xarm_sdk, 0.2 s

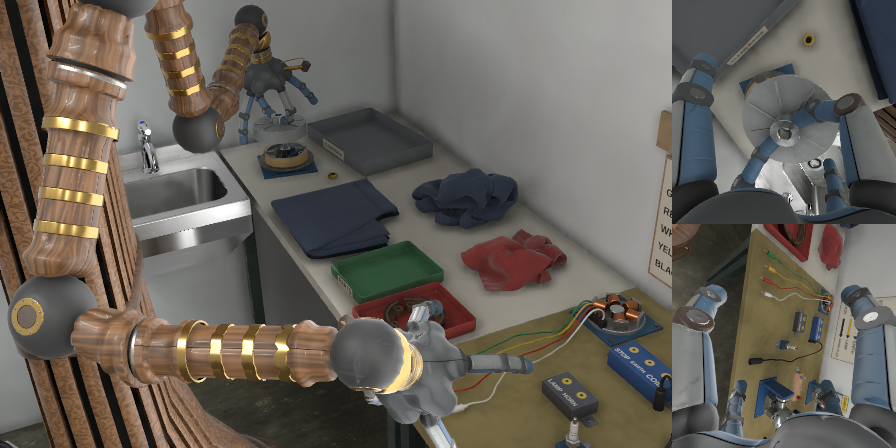R 461 -478 205, 48 55 -68, 88 -31 37, 195, tips 0 -110 179, 109 0 179, 0 109 179, -109 0 179. L 315 702 157, 16 10 -98, 49 -87 -1, 32, tips 0 29 163, 120 0 176, 0 -23 162, -116 0 177. Base. Camera 219 -1336 962, 10 87 -49, 99 -14 -5
right.set_servo_cartesian([461.2, -478.0, 205.4, 151.8, -39.2, 89.0])
right.set_gripper_position(850)
right.move_thumb(0.0, -109.6, 178.9)
right.move_index(109.4, 0.0, 179.0)
right.move_middle(0.0, 109.4, 179.0)
right.move_ring(-109.4, 0.0, 179.0)
left.set_servo_cartesian([315.2, 702.0, 156.9, -179.6, -11.0, 29.5])
left.set_gripper_position(140)
left.move_thumb(0.0, 28.9, 162.7)
left.move_index(120.2, -0.1, 175.6)
left.move_middle(-0.4, -22.8, 162.1)
left.move_ring(-115.6, 0.1, 176.8)
base.move(0.0, 0.0, 0.0)

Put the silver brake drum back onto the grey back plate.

right.set_servo_cartesian([460.9, -477.5, 205.7, 151.7, -39.2, 89.0])
left.set_servo_cartesian([325.8, 742.3, 144.0, -178.8, -11.2, 29.4])
left.set_gripper_position(76)
left.move_thumb(0.0, 9.1, 147.0)
left.move_index(119.8, -0.1, 175.8)
left.move_middle(0.5, 4.3, 141.5)
left.move_ring(-115.2, 0.1, 177.0)
base.move(0.0, 0.1, 0.0)
